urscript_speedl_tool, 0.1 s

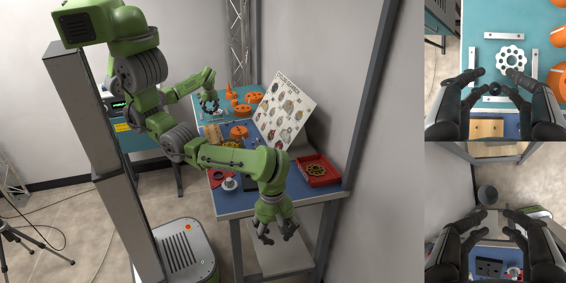R 110 627 454, 10 99 2, -98 10 -15, 25, tips 18 -20 146, 18 21 147, -18 21 147, -18 -20 147. L -87 698 1389, -6 93 37, 99 0 16, 35, tips 18 25 147, 18 -25 147, -18 -19 149, -18 19 149. Base. Camera 759, -6 56 83, 99 11 0

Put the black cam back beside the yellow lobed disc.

speedl(in_tool([0.000, 0.000, 0.000, 0.00, 0.00, 0.00]), a=5) # right
rq_move(205) # right
set_thumb([0.000, 0.000, 0.000]) # right
set_index([0.000, 0.000, 0.000]) # right
set_middle([0.000, 0.000, 0.000]) # right
set_ring([0.000, 0.000, 0.000]) # right
speedl(in_tool([-0.040, 0.015, -0.205, -0.12, -0.02, 0.21]), a=5) # left
rq_move(185) # left
set_thumb([0.000, 0.000, 0.000]) # left
set_index([0.000, 0.000, 0.000]) # left
set_middle([0.000, 0.000, 0.000]) # left
set_ring([0.000, 0.000, 0.000]) # left
set_base([0.000, 0.000, 0.00])
